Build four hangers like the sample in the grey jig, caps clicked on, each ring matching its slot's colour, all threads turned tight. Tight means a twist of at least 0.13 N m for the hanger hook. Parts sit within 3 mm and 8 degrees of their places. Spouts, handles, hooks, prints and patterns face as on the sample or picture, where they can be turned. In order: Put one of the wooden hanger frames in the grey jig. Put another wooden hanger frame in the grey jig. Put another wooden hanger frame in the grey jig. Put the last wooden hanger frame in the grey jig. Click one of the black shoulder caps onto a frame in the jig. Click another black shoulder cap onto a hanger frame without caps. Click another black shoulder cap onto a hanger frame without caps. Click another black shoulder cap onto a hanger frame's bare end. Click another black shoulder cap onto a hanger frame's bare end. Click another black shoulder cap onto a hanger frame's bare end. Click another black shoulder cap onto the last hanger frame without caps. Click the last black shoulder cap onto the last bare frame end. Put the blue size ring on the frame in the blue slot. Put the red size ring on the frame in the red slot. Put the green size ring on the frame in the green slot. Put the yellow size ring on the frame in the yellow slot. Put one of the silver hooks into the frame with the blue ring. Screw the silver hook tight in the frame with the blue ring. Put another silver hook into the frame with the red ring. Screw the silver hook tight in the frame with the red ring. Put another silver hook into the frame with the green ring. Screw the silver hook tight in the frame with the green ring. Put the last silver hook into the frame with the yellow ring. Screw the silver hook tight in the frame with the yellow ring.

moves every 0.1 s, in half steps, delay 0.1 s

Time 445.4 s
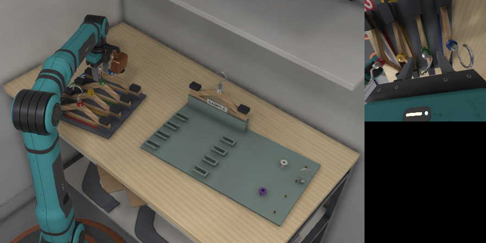C543 R421808639500600500540500592056

R500498497500360500500
R500498497500360500500
R500496497500360500500
R501496499500360500500
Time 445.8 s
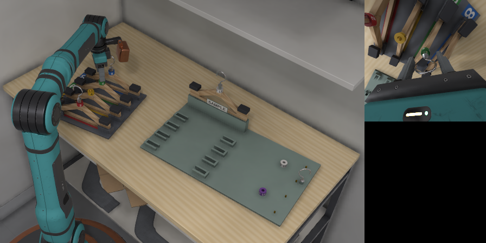C543 R421808639500600500462500593056

R501498499500368500500
R501498499500406500500
R500498497501448501500
hold
